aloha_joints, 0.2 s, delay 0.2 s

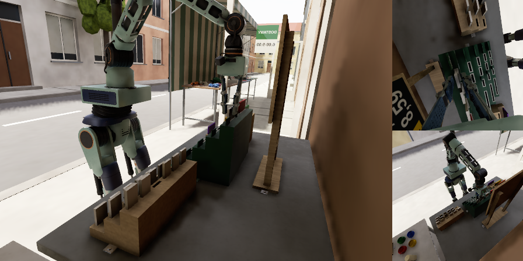R joints 27 42 26 82 -19 60 -84, 597 -97 273, 1 1 -100, -100 6 -1, 24. Torso joints 433. Base. Camera 763 -888 422, -33 90 -29, 93 36 4
[0.466, 0.731, 0.454, 1.429, -0.334, 1.045, -1.461, 0.17, 0.433, 0.000, 0.000, 0.000]

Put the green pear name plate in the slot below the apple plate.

[0.442, 0.687, 0.467, 1.405, -0.316, 1.110, -1.442, 0.17, 0.433, 0.000, 0.000, 0.000]
